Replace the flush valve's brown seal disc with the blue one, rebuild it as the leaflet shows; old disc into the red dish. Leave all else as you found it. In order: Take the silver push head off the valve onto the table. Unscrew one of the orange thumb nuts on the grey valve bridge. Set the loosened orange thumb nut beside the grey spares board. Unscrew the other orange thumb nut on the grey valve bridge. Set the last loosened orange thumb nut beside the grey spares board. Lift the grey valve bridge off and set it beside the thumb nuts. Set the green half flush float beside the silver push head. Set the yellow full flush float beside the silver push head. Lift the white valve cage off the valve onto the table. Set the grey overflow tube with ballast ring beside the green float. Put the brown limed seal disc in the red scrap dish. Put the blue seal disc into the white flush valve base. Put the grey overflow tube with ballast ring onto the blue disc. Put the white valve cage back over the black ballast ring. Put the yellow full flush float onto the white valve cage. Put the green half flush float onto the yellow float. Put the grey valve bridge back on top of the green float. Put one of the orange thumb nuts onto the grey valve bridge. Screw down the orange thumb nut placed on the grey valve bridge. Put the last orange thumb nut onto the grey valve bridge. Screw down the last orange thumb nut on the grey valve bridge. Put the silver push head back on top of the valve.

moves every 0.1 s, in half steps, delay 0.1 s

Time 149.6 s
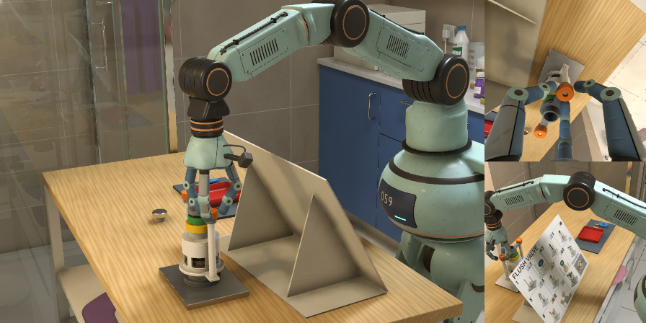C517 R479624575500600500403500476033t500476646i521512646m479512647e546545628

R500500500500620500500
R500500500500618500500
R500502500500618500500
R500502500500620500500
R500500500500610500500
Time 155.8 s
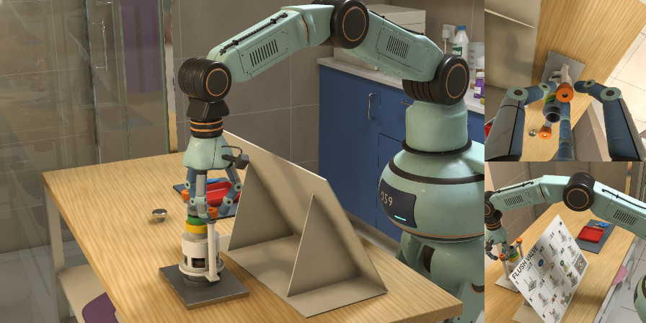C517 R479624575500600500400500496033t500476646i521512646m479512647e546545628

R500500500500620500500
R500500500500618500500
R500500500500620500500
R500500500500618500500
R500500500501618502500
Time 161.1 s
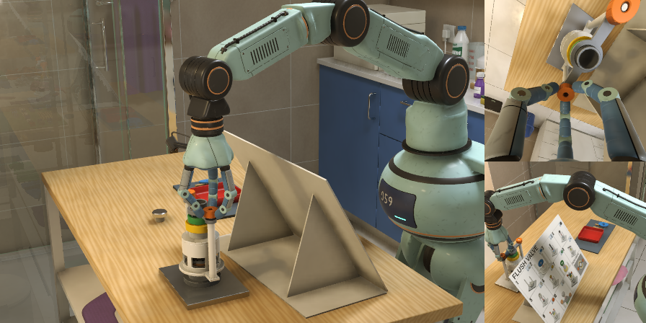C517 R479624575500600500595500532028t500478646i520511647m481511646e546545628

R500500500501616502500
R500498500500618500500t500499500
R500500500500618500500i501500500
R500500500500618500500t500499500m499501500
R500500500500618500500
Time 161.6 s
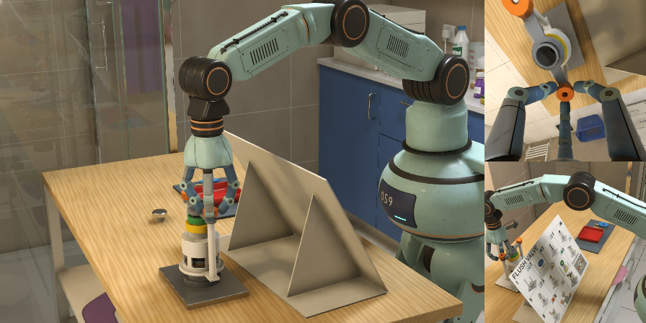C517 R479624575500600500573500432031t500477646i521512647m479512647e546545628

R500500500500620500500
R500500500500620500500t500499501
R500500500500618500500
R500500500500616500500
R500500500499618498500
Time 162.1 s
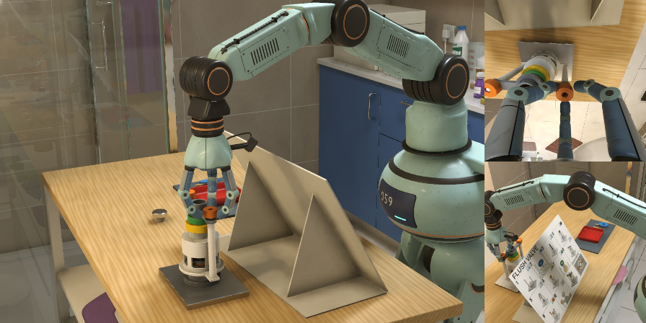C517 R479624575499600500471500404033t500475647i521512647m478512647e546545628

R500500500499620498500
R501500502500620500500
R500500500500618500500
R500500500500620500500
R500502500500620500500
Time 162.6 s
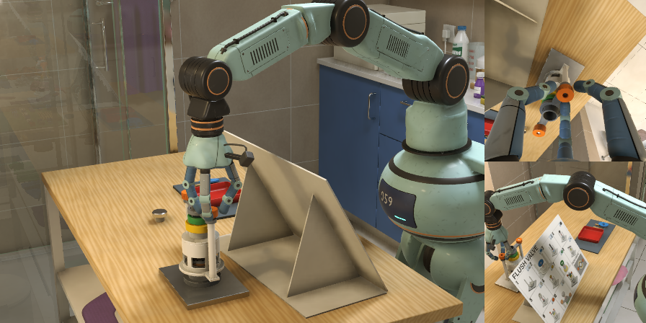C517 R479624575500600500401500484033t500475647i521512647m478512647e546545628

R500500500500620500500
R500500500500618500500
R500500500500618500500
R500500500500618500500
R500500500500620500500
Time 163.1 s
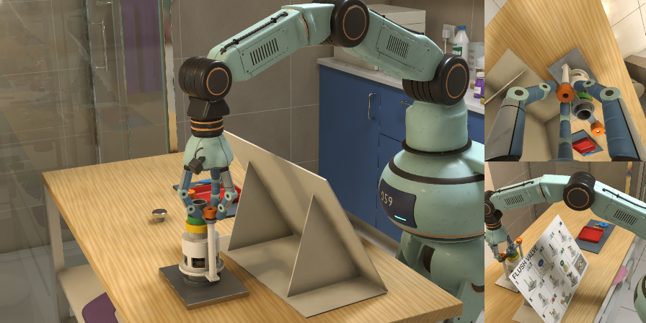C517 R479624575500600500442500582033t500475647i521512647m478512647e546545628

R500500500500620500500
R500500500500610500500
R501500502500568500500
R501500502500524500500
hold
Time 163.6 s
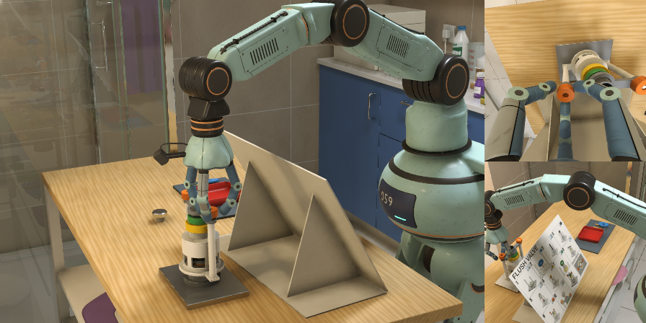C517 R480624575500600499525501597033t500475647i521512647m478512647e546544629

R500500500502500499500
hold
R499500498500500500500
hold
hold
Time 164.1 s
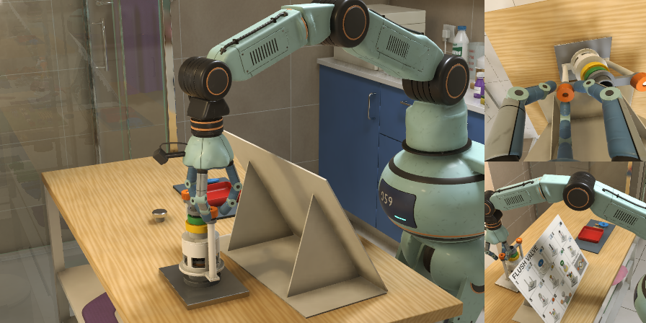C517 R479624575500600500525500597033t500475647i521512647m478512647e546545628

R500500500500498500500t500506500i495498500m504498500
hold
R500500500500496500500t500506500i495498500m504497500
Rt500501500i499500500m505497500
R501500502500498500500
R501500502500488500500t500505498i496497498m503498498
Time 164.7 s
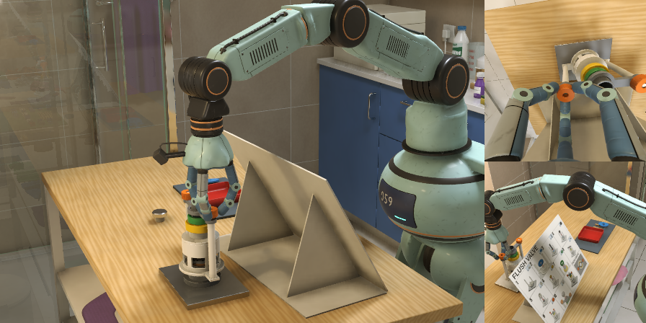C517 R479624575500600500523500597025t500480648i518511647m483510647e546545628

R500500500500448500500t500510496i489494495m508496496
R500500500500406500500t500513495i487492494m511495494
R500498500500386500500t500512495i487491494m512494494
R500498500500382500500t500513494i486490492m514494492
R500498500500380500500t500514493i485489491m516493491
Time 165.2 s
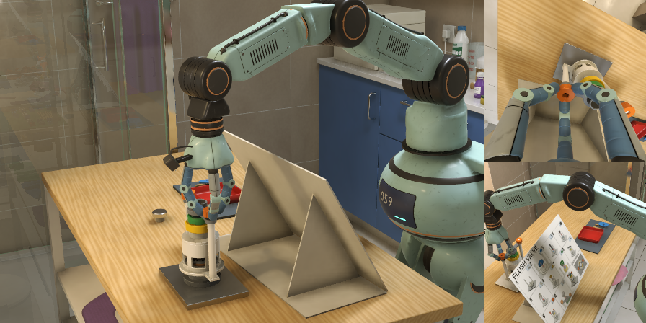C517 R480624575500600500455500589022t500482647i516510647m483508646e546545628

R500498500500380500500m517493491
R500498500500380500500i485488491
R500496500499380498500
R500496500499380498500
R500496500498382501500
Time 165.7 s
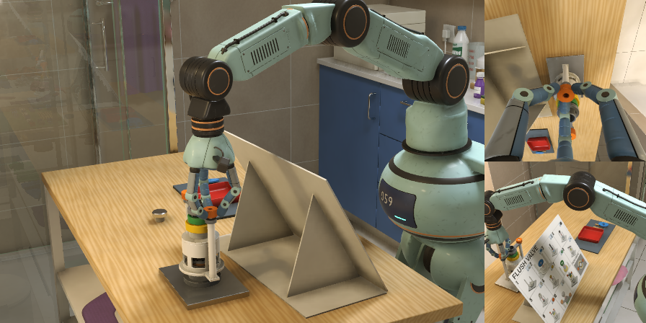C517 R480624575500600500400500498021t500482647i516510646m483508646e546545628

R500496500498382501500
R499496498500382500500
R499496498500380500500
R501496497500380500500
R501496497500380500500
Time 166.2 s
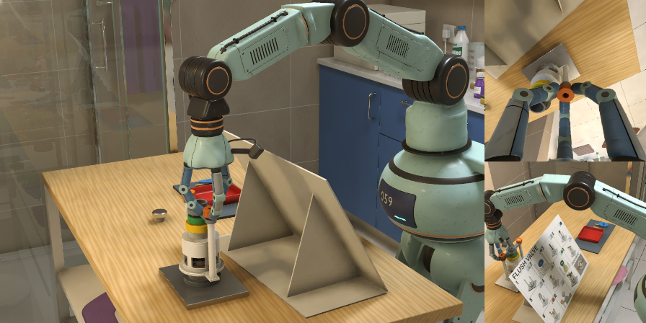C517 R479623575500600500448500415021t500482647i516510646m483508646e546544629

R501496497500380500500
R502498499500380500500
R502500499500380500500
R502500499500382500500
R502500499500382500500
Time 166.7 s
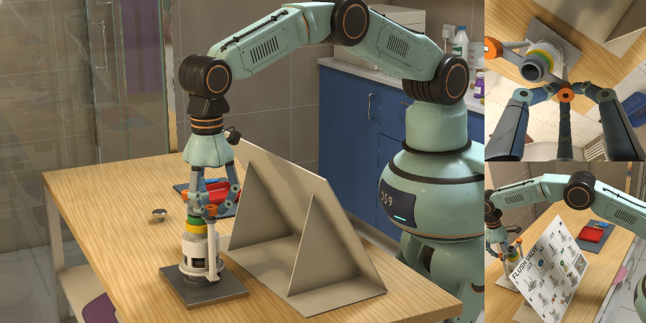C517 R479623575500600500564500423021t500482647i516510646m484509646e546544629

R502500499500382500500
R502498499500382500500
R502498499500382500500
R502500499500390500500
R500500500500430500500
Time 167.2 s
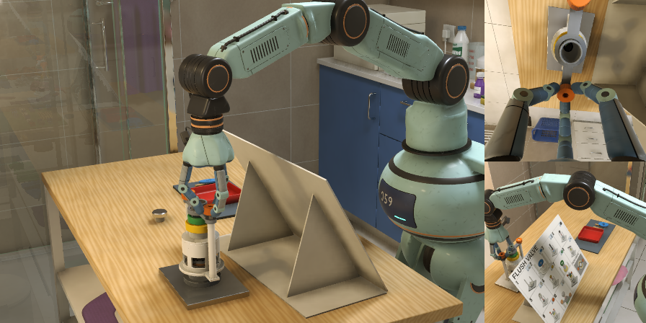C517 R480622575500600500599500512021t500482647i516510647m484509646e546544629

R500500500500476500500
Rt500512495i487489493m514495494
Rt500510496i489491494m511496495
R500496500500504500500
R501474502500522500500
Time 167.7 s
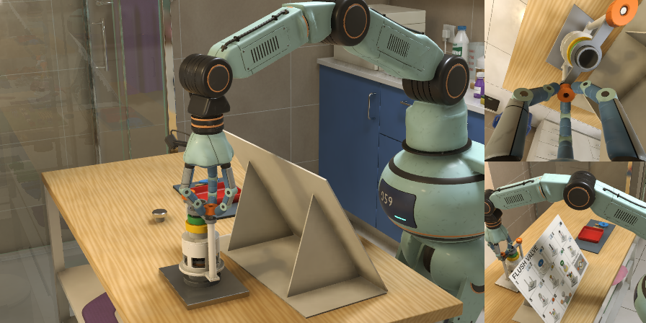C517 R480622575500600500591500542022t500482647i517509647m485510646e546544629

R503446507500540500500
R511416528500550500500i486491493m511494495
R519404553500552500500t500512495i485490492m512493494
R530410579500550500500t500514494i483490491m514492493
R536426598499550498500i482489490m515492492
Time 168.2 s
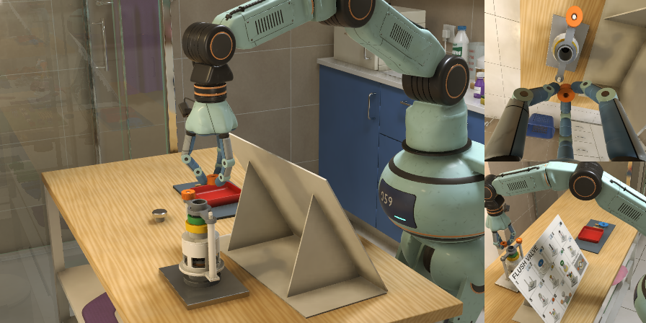C517 R482606581499600500600501508022t500482647i517509647m485510646e550533634

R541444611501550497500m515491492
R544458618502552499500
R547472619502552499500
R548484623501550497500
R547494626501550497500
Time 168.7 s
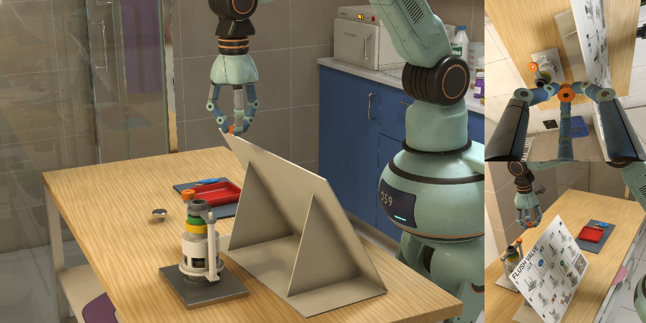C517 R495592614499600499590500456021t500482647i517509647m485510646e570506658

R547502626502552499500
R547510626502552499500
R549518625502550499500
R547528621503550497500
R545536620503552497500
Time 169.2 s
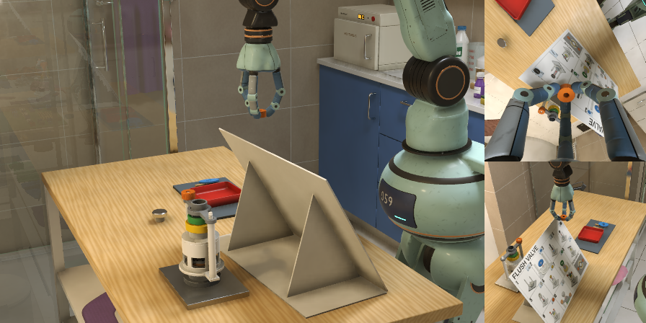C517 R508594647499600499560500420021t500482647i517509647m485510646e585496672

R543546616502552499500
R544554612502550499500i482490489m514491492
R543566610502550499500
R537576602504550498500
R534592590504552498500
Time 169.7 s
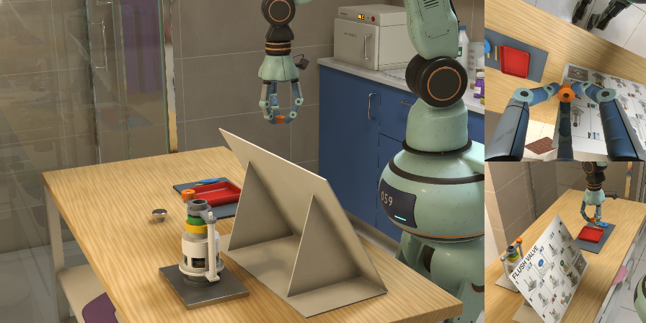C517 R520608677500600499516499401021t500482647i516510646m484509646e589495678

R529604577502552499500
R523616557502552499500
R517624541503552501500i484489491m516493492
R509630522503552501500
R503630507502550499500
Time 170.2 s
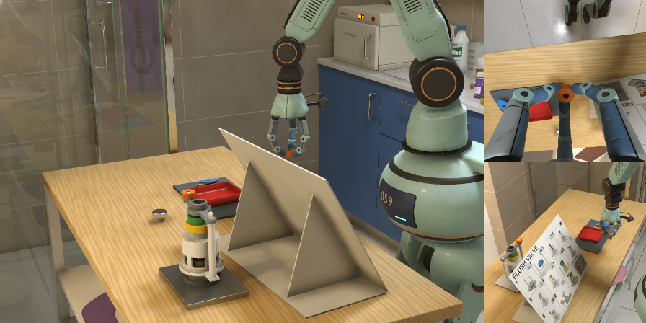C517 R526639693500600499468499405021t500482647i516510646m484508646e567504684

R501616502502550499500
R501598502503552501500
R503574501501552502500
R502548499501546502500
R500524500501528502500
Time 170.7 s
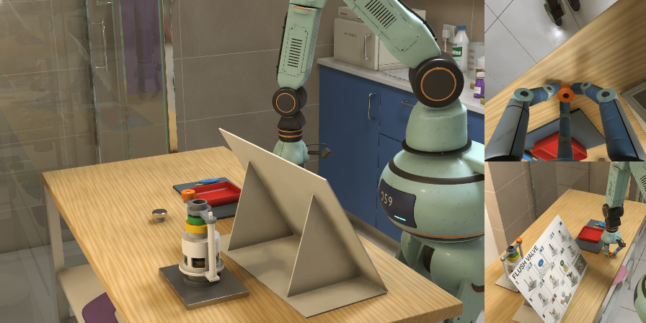C517 R526665694501600500427500431021t500482647i516510646m484509646e546519687

R500508500500510500500t501512495i486489493m513495494
R500500500t500510496i489491494m511496496
hold
Rt500508497i490493495m508496497
Rt500503499i497498499m503498499
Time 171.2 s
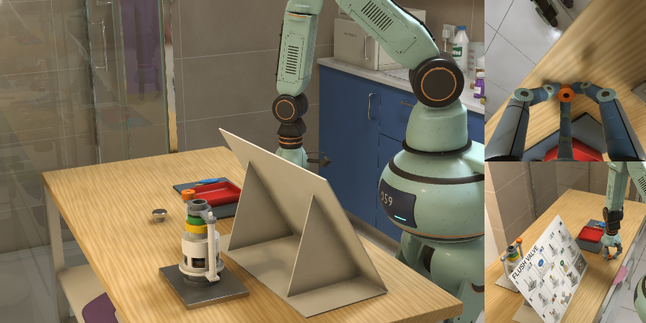C517 R526667694500600500422500438022t500482647i517510647m484510646e546520687

R500502500t500499500i501501500m499500500
Rt500497500i503501500m498501500
Rt500495499i504502499m496502499
Rt500490499i508504499m492505499
R500496500500504500500t500493500i505503500m494503500
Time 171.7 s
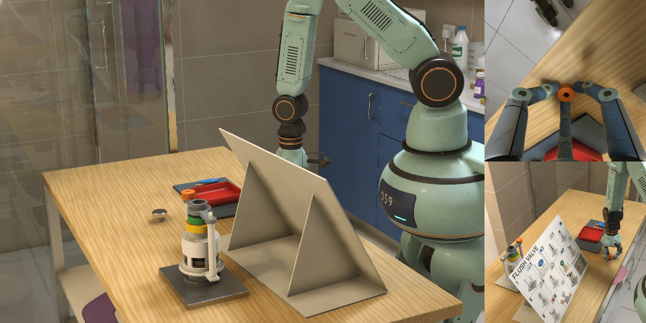C517 R526667694500600500422500438030t500477647i520512646m481511646e545520687

R500470500500526500500
R500440500500550500500
R500406500500558500500
R499380498500560500500
R498368494500562500500
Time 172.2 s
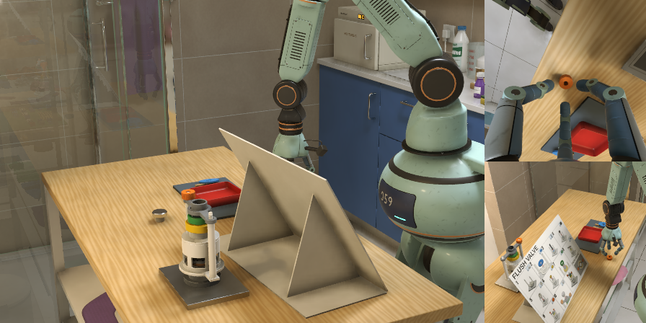C517 R526651694500600500405500469041t500471647i525514647m476514646e562506684

R490366487500562500500
R480372472499560498500
R468374455499562498500
R458388439499560498500
R449398423499562498500
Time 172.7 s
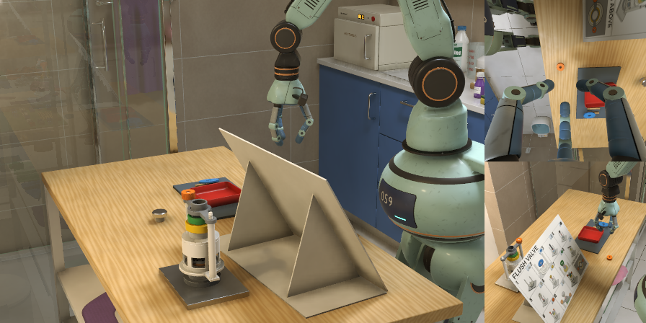C517 R521616686499600500404499527041t500471647i525514647m476514646e587496679

R440414412499560498500
R435426404499560498500
R431440394498560501500
R429452389498560501500
R427466385498562501500
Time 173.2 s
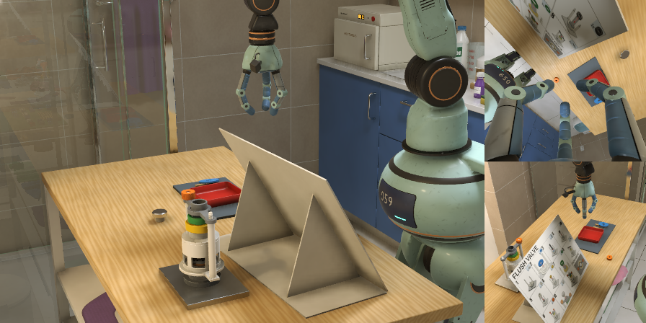C517 R505595661500600501433499575041t500471647i525514647m476514646e581498673

R425478384498562501500
R423490380498562501500
R424504382498560501500
R426520383498560501500
R428534387498560501500
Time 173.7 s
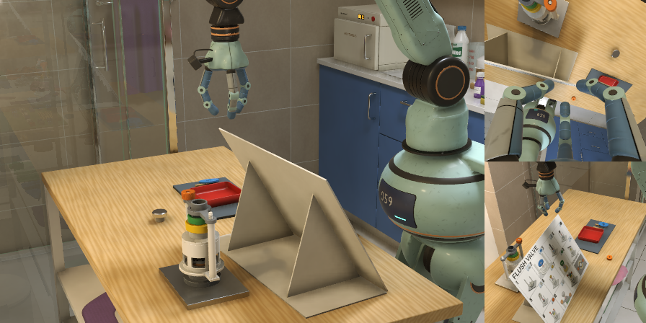C517 R484591630501600501485499599041t500471647i525514647m476514646e560511659

R433556394498560501500
R438576402498562501500
R453588426499562503500
R469592450499562503500
R483578474499560503500
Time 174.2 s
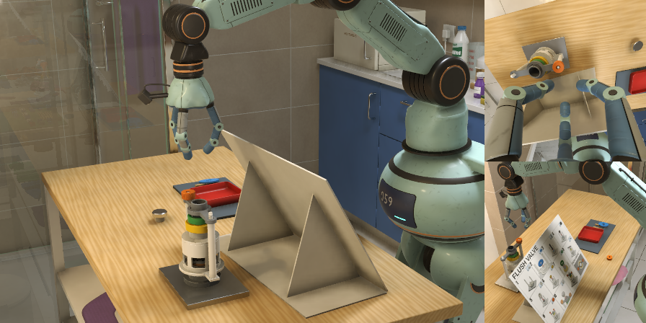C517 R469608606501600501542499591041t500471647i525514647m476514646e543533644

R493558488499556503500
R498532496498536501500
R500512500498512501500
R500502500
hold
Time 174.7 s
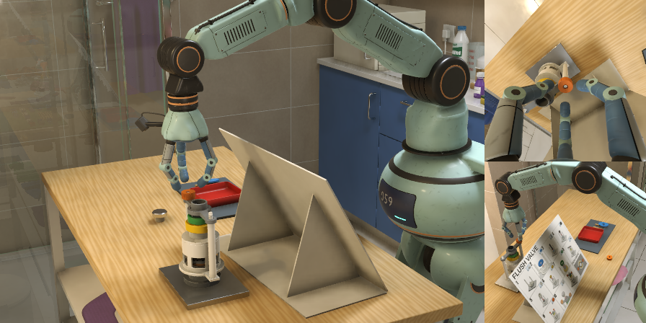C517 R467619604500600500569500572041t500471647i525514647m476514646e542537643

R500502500t500506500i496497500m504498500
R500514500
R500524500t500506500i495497500m504498500
R500526500t500506500i495498500m504498500
R500520500t500506500i495498500m504498500
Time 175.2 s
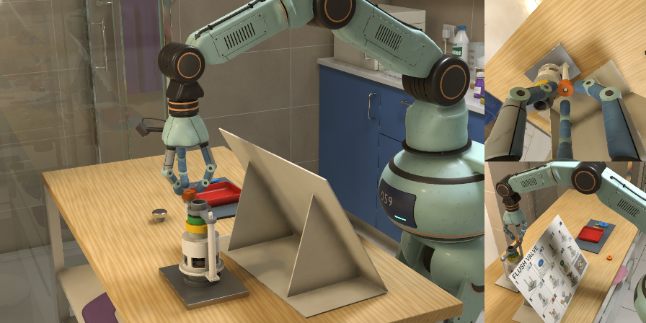C517 R467623604500600500569500572028t500479647i520511647m480511647e541538643

R500512500t500506500i495497500m504498500
Rt500501500i500499500m502499500
Rt500506497i494496497m506496497
Rt500511495i487492493m512493494
Rt500514493i483490490m516491491
hold
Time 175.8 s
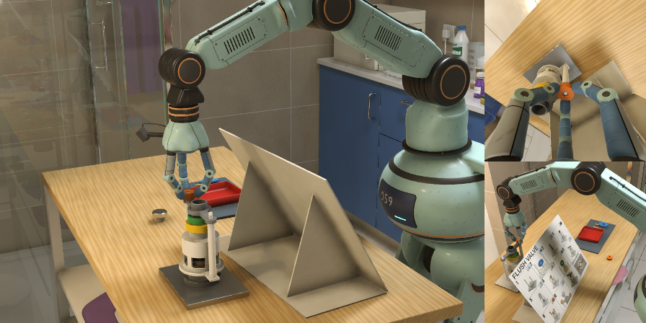C517 R467624604500600500569500572021t500483647i516510646m484510646e541538643

hold
R500500500500452500500i485490492
R502500499500402500500m514490492
R502500499500386500500
R502500499500384500500
R502500499500384500500
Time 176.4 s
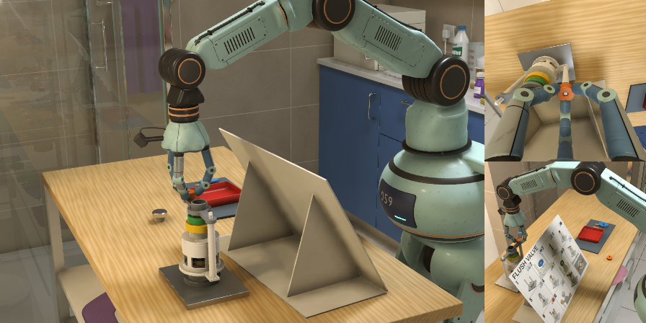C517 R467624604500600500508500600021t500483647i516511646m483510646e541538643

R504500498500384500500
R504500498500384500500
R504500498500382500500i485488491
R504500500500384500500
R503500501499382498500
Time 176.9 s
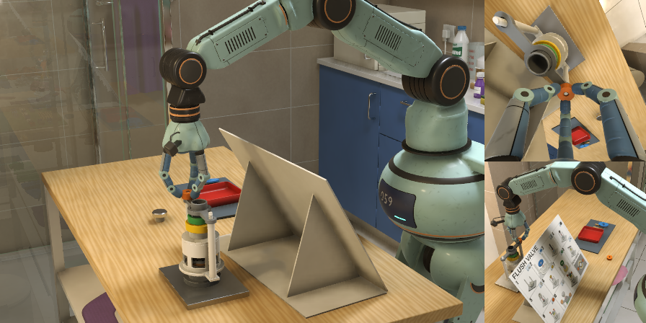C517 R467624604500600500415500553021t500483646i516511646m483510646e541537643

R503500501499382498500
R503500501500382500500
R503500501500384500500
R503500501500384500500
R503500503500386500500i486487491m515490492
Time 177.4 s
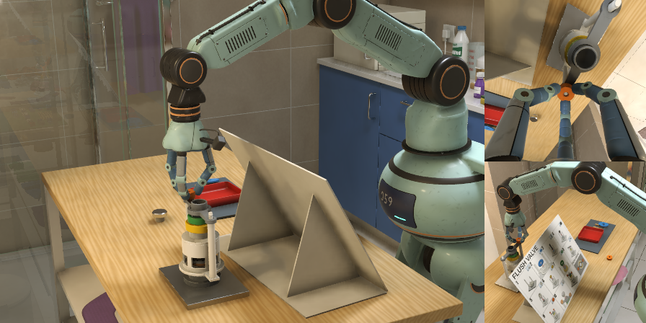C517 R468624604500600500409500458021t500483646i516511646m483510646e541537643

R503500503500386500500
R501500502502384499500
R501500502502382499500
R501500502500384500500
R501500502500384500500i487487492m516491492
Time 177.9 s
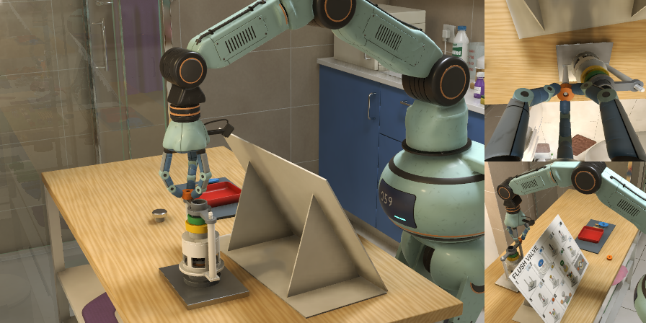C517 R467624604500600500505500400021t500483646i516511646m482509646e541537643

R501500502500382500500
R501500502500384500500
R499500503500384500500
R498500501502382499500
R500500500502384499500
